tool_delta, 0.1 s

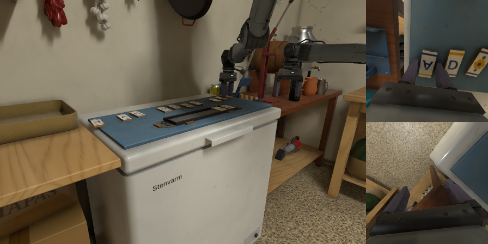R 527 207 1082, 0 100 0, -100 0 2, 94. L 255 238 1232, 0 100 0, -79 0 -61, 45. Base. Camera 271, 0 31 95, 100 0 0

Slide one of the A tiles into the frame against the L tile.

R500500500 L501500506500500500500 B500500500
